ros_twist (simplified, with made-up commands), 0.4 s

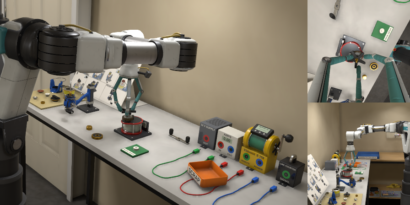R 573 -66 111, 0 0 -100, -92 39 0, 38, tips 0 -25 200, 22 12 199, -22 12 199. Base. Camera -752 -937 715, 82 46 -33, 52 -85 9

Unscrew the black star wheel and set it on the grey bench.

twist: {linear: {x: 0.000, y: 0.000, z: 0.000}, angular: {x: 0.00, y: 0.00, z: 0.00}}
gripper: {position: 0.015}
thumb: {thumb_x: 0.000, thumb_y: 0.017, thumb_z: -0.005}
index: {index_x: -0.024, index_y: -0.012, index_z: -0.007}
middle: {middle_x: 0.022, middle_y: -0.012, middle_z: -0.007}
cmd_vel: {linear: {x: 0.000, y: 0.000}, angular: {z: 0.000}}
